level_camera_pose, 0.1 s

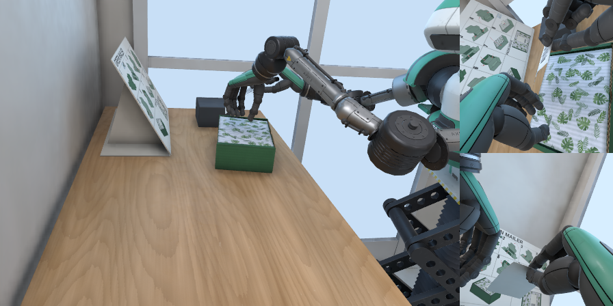R 94 258 1059, -88 47 0, -47 -87 17, 0, tips 15 40 124, 17 51 126, 6 45 65, -10 43 58, -21 41 52. L 67 307 957, -2 100 2, 63 3 -77, 23, tips 15 -28 125, 21 -66 125, 4 -66 125, -12 -67 121, -27 -69 109. Base. Camera 454, 3 41 91, 100 -8 0
R524564515412547500453413517000t500500500i500500500m500500500r500500500l500500500 L517577489498600502563503423023t500500500i500500500m500500500r500500500l500500500 B500500500

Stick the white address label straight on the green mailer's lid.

R524572511414551501450415517001t501506499i501493498r500500499 L513576491499600501551502414024m500499500
